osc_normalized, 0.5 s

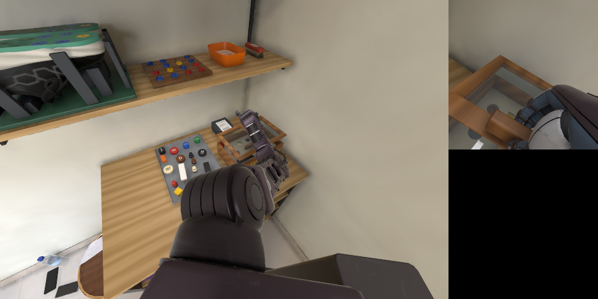R -22 -722 186, 15 -19 -97, -78 -62 0, 13, tips 12 26 104, 20 51 105, 5 51 106, -8 35 48, -18 35 43. Base. Head -83 49. Camera 57 -83 754, 8 -65 -75, -99 -12 0

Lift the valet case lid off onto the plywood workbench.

[0.304, 0.255, 0.173, -0.003, -0.001, 0.223, 0.99, 0.001, 0.007, 0.003, 0.000, 0.000, 0.000, 0.000, 0.000, 0.000, -0.003, 0.007, -0.008, 0.000, 0.000, 0.000, 0.000, 0.000, 0.000, 0.000, 0.000]
